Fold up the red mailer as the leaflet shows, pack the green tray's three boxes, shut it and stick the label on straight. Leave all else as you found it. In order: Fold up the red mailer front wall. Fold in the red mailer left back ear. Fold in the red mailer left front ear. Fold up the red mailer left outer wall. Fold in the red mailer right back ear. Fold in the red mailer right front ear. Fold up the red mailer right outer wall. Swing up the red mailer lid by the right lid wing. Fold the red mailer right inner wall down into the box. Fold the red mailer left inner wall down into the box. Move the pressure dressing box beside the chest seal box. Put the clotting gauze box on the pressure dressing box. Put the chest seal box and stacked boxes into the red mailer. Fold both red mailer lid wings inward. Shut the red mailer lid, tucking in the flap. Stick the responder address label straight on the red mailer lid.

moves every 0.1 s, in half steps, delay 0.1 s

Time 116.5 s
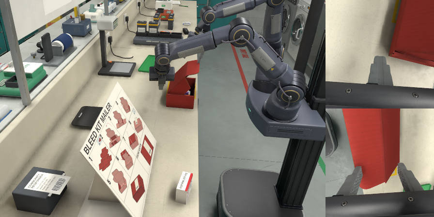C531 R541640607474597503404474511064e631560613 L503663571499589545600500502000e577584537

L505532596491512500500e496534601
L508532594490512502500e500534592
L518534591493512501500e506530573
L534538585497506501500
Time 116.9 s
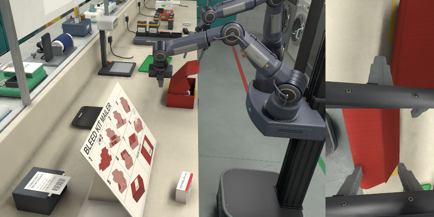C531 R541640607474597503404474511064e631560613 L504669592504592539600500491000e576591559

L537534569
L524516539
hold
hold
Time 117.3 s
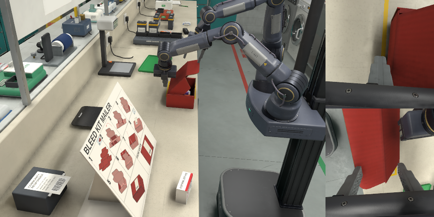C531 R541640607474597503404474511064e631560613 L510676606504593537599500488000e578593568

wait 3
L500500500
hold
hold
L502500501
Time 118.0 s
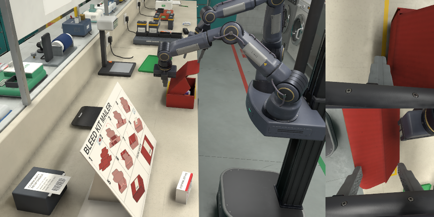C531 R541640607474597503404474511064e631560613 L510676605504593537599500489000e578593567

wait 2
R499498502 L511500500
R497498501 L521500498500502500500
R500508500500502500500 L518498499
R504522500e499504488
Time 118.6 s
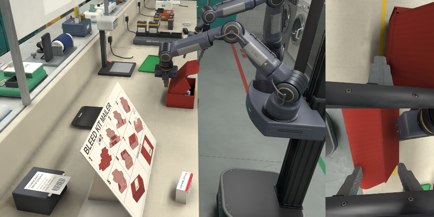C531 R541640607474597503404474511064e631560613 L512676605505593537599500488000e579591567

R506530501e497504488
R504532502e493504490 L502500501
R497534501
R492532503
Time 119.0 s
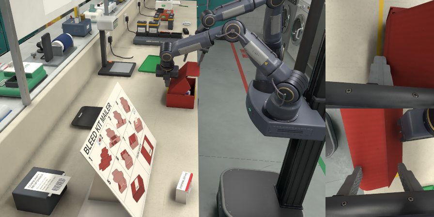C531 R542645607475597503404474512064e630561611 L513676605505593537599500488000e580591567

R489532504
R488530503
R486530502
R485532504
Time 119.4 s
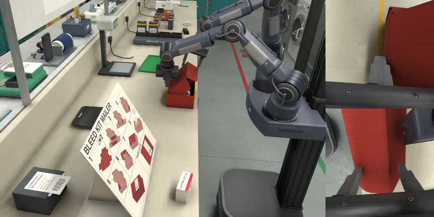C531 R540652607475597503404475512064e626563610 L513676605505593537599500488000e580591567

R485530504
R485528504499500502486
R494522504
R506516501
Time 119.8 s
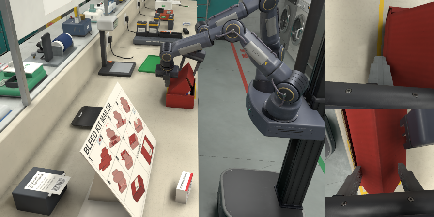C531 R537658608475597503404475512064e621565609 L513676605505593537599500488000e580591567

R509516500
R509520500
R506522501
R506524501e492508488
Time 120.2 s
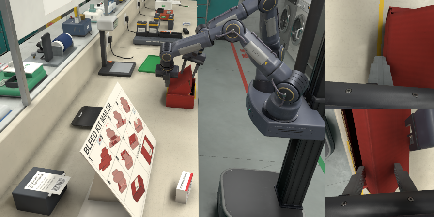C531 R538661608474596503404474512051e620565608 L513676605505593537599500488000e580591567

R506526501
R506524501501500498500
R504518502
hold
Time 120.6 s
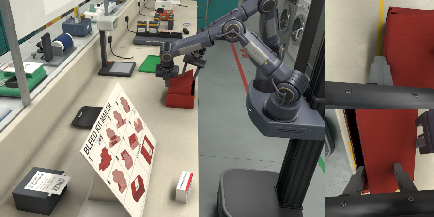C531 R539666607474596503404473512051e620566606 L513676605504593537599500488000e580591567

R501506503
hold
hold
R514508502498500486513
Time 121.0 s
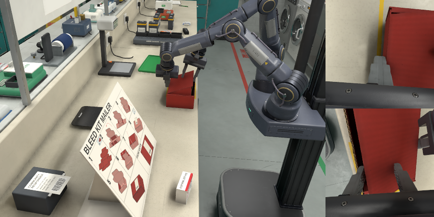C531 R539666607474596503404473512051e620566606 L513676605504593537599500488000e580591567

R526514501495498472500
R524522500495498467500
R517528501496500470500 L496494498
R510526502497500477500 L481472485501494498500
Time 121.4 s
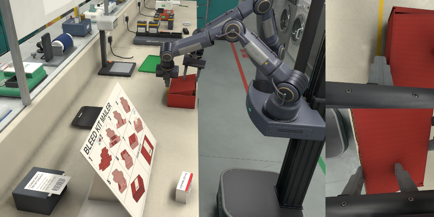C531 R543669607490600501401490512059e615568608 L513676605505593537599500488000e580590567

R504514502499500487500 L462448467501486494500
R504508502499500493500 L466438449501480492500
R504508502498500495500 L476440432502474490500
L483440426503474488500
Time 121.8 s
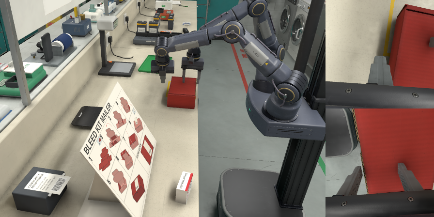C531 R543672607499600500401499512064e610571608 L506665596505592539600495499000e578591563

L484446429503476488500
R504502502501500498500 L491466456501484492500
hold
L501498503
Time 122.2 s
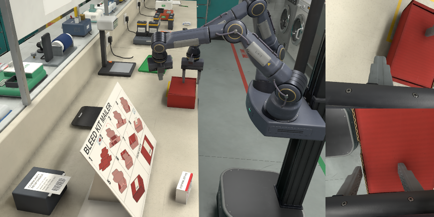C531 R543672607499600500401499512064e609571608 L503656584505591541598488514000e577588556

L501500503
R503496503 L502498496499500502540
R506464507498504499500 L506482472502496505500
R509428515497512501500e535476516 L510464448506494511500e533452462
R515426529494532504500e546468521 L524464438507502527500e555428450
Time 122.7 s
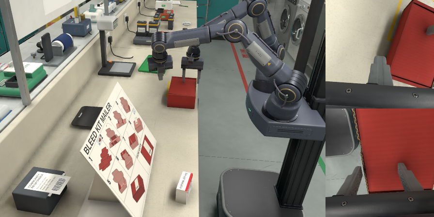C531 R543670608500600500401500513064e610570609 L503655582503591542598490515002e578586554

R520448542491550509500e547470523 L534474443508512541500e576418444
R523460552489560510500e548470526 L543478449507518547500
R524462555489564510500e550472525 L545478448508520550500
R525462557489564510500e551476523 L547480449507520552500
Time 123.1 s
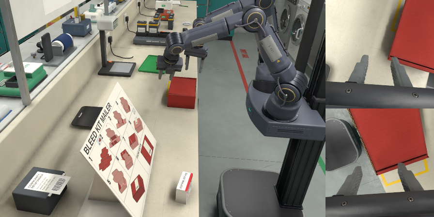C531 R547657616493600495410496544064e620564614 L509649569483586548599515508040e593570542

R525464557489562510500 L547482449506520549500
R522464558489562510500 L548484452507520547500
R522464558489564510500 L550484452506520549500
R524464559489564510500e550488505 L554488454506520549500
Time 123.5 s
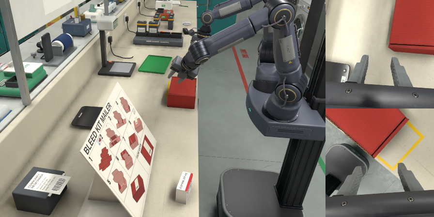C531 R552649628482598492441496580064e632559620 L519645558461572557587550497040e609562524

R524466555491558509500 L554492458506522549500
R513478534496536505500 L555494461508522550500
L557494462508520550500
L558494460507520552500
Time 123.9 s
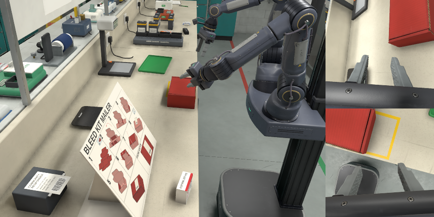C531 R556642638473596494477499597064e641557620 L531643548447552567562578489040e621561511

L557494462506522551500
L557494462507522552500
L553494465507520547500
L534496478505512528500
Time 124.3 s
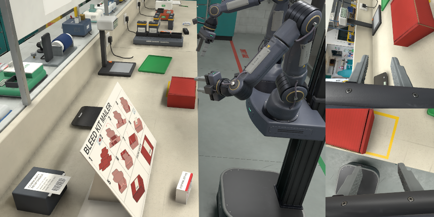C531 R556642638474596495477499597064e640557620 L544641539443526578527596488040e620562506

hold
hold
hold
hold
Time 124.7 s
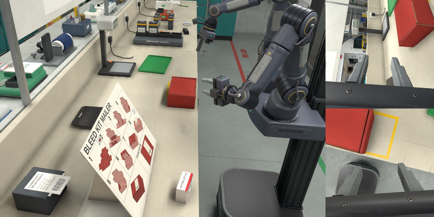C531 R556642638474596495477499597064e640557620 L548641536444517581514598489040e617564505

hold
hold
R498502504 L498500504
hold
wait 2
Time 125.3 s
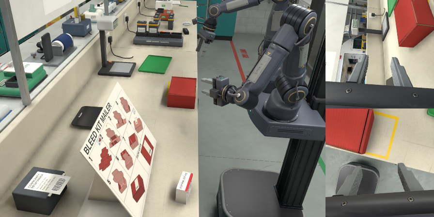C531 R555642638474596495477499597064e640557620 L548641537444517581514598489040e617564505

hold
B501503500
B502510500
B503517500
B504524500
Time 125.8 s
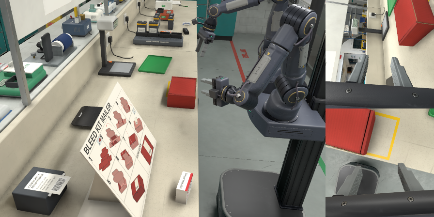C531 R555643636474596495477499597064e639557618 L547641534444517581514598489040e617564503

B505530500
B506537500
B507543500
B508548499
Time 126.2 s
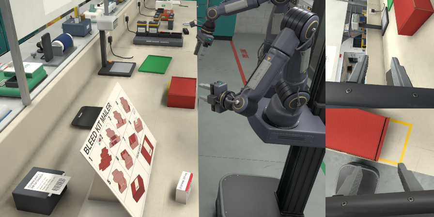C531 R551643623474596495477499597064e636557606 L543641521444517581514598489040e613564491

B509553499
B510558500
R502498496 B511561500
B511564500
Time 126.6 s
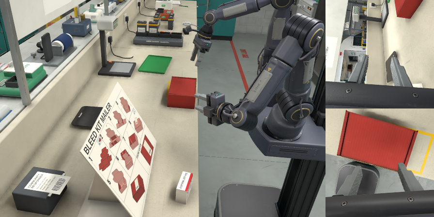C531 R544643599474596495477499597064e630557584 L537641498445517581514598489040e607564469

B511569499
B511571499
B512571500
B512573500
